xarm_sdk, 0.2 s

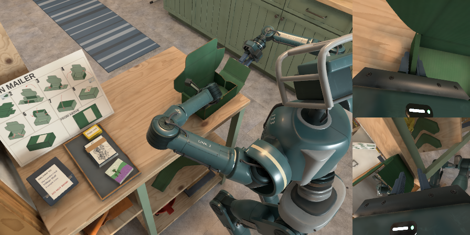R 478 -247 893, 0 85 -53, -27 -51 -82, 32. L 481 99 875, 60 -1 -80, -1 -100 0, 13. Base. Camera -89 662 1761, 48 -41 -77, -67 -75 -2
right.set_servo_cartesian([477.9, -246.6, 892.6, -122.9, 13.0, -8.5])
right.set_gripper_position(250)
left.set_servo_cartesian([480.9, 99.3, 875.4, 179.8, -36.6, -0.5])
left.set_gripper_position(100)
base.move(0.0, 0.0, 0.0)

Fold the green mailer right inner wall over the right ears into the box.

right.set_servo_cartesian([480.7, -214.3, 892.1, -119.9, 12.8, -8.8])
right.set_gripper_position(358)
left.set_servo_cartesian([482.0, 98.8, 868.3, 180.4, -37.3, -0.4])
base.move(0.0, 0.1, 0.0)
